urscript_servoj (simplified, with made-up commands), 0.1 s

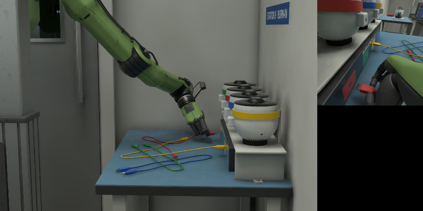R joints 14 38 48 -95 167, 285 -625 19, 1 -50 -87, -100 -4 1, 4, tips 18 33 106, 19 60 107, 7 45 63, -10 43 55. Torso joints 806. Base. Camera -1466 -643 406, 98 11 -16, 11 -99 -1
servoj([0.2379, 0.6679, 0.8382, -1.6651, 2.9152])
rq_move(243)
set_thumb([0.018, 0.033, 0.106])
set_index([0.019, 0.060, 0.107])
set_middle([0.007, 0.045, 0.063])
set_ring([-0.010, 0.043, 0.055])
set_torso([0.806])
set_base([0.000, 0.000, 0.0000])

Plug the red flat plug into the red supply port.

servoj([0.2618, 0.6749, 0.7904, -1.6382, 2.8944])
rq_move(255)
set_thumb([0.018, 0.036, 0.104])
set_index([0.019, 0.055, 0.105])
set_ring([-0.010, 0.043, 0.056])
set_base([0.000, 0.000, -0.0004])
